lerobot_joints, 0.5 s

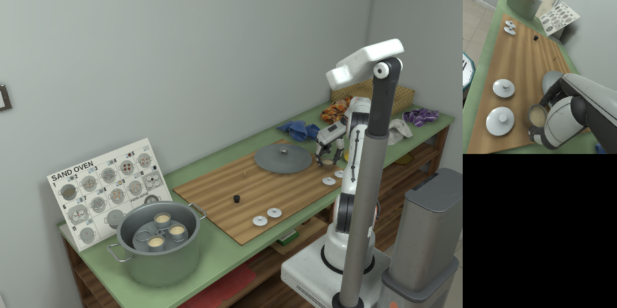R joints 55 62 47 0 106 -154, 531 -478 45, 0 -1 -100, 52 86 0, 25, tips 21 34 176, 22 99 177, 9 61 93, -14 58 83, -30 58 75. Torso joints 470. Base. Camera -504 925 1110, 67 -54 -51, -64 -77 -2
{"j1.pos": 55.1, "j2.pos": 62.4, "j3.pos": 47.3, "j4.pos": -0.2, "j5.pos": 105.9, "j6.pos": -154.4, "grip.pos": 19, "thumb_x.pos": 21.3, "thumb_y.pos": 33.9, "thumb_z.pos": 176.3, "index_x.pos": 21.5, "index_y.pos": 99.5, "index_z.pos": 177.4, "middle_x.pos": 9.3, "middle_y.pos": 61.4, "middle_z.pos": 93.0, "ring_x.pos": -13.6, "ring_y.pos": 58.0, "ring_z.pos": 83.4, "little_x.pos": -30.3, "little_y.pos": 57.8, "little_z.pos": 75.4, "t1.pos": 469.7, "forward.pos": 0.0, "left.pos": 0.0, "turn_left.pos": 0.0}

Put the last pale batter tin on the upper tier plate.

{"j1.pos": 55.0, "j2.pos": 61.7, "j3.pos": 48.3, "j4.pos": 0.1, "j5.pos": 105.3, "j6.pos": -154.3, "grip.pos": 8, "thumb_x.pos": 22.3, "thumb_y.pos": 44.0, "thumb_z.pos": 174.2, "index_x.pos": 22.6, "index_y.pos": 90.3, "index_z.pos": 175.8, "middle_x.pos": 9.3, "middle_y.pos": 63.1, "middle_z.pos": 89.4, "ring_x.pos": -14.4, "ring_y.pos": 59.7, "ring_z.pos": 79.8, "little_x.pos": -30.4, "little_y.pos": 59.3, "little_z.pos": 72.4, "t1.pos": 469.7, "forward.pos": -0.2, "left.pos": 0.0, "turn_left.pos": 0.0}
